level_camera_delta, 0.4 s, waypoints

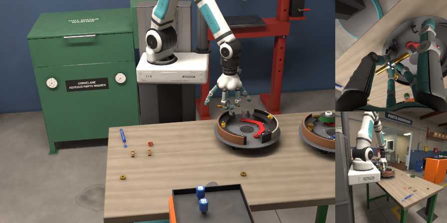R 227 880 1646, -1 100 -1, 9 0 -100, 19, tips 0 -16 146, 98 -32 141, 10 15 146, -10 15 146, -90 -29 144. Base. Camera 1006, -2 48 88, 100 4 0

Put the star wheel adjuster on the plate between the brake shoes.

R561518528501500499485t500512493i502499498m497489494r503490494l500500500
